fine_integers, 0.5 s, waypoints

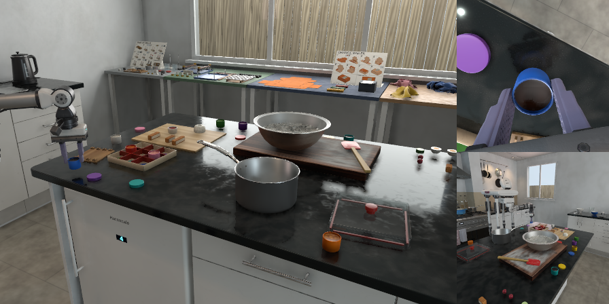R 603 109 57, 1 0 -100, -64 76 -1, 41. Base. Camera -189 -990 557, 80 48 -36, 51 -86 0
60258,10860,5658,-10751,29431,-116,4118,0,0,0

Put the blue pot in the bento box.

66249,5082,10243,-11059,29322,-103,3592,-1,-1,0
